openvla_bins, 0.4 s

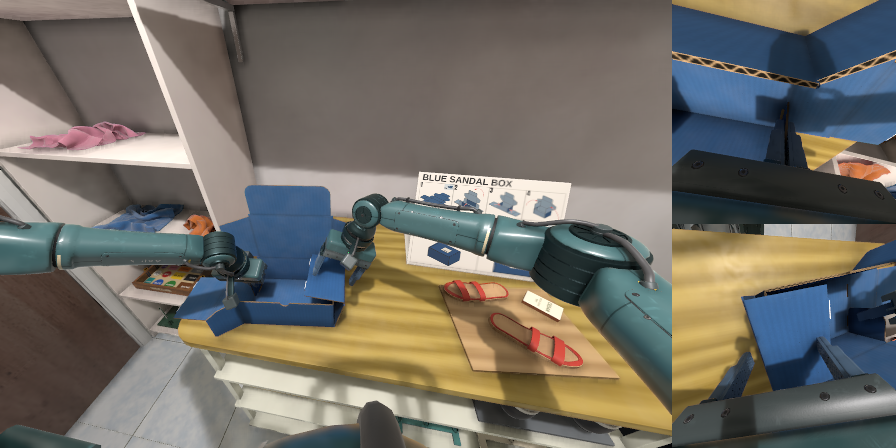R -3 129 567, -36 75 56, -93 -30 -19, 88. L -228 163 623, 3 53 85, -100 -4 6, 2. Base. Head 9 35. Camera 540, 0 -82 -58

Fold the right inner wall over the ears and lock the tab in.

116 135 133 127 141 109 166 128 128 128 128 128 128 0 128 128 128 128 128
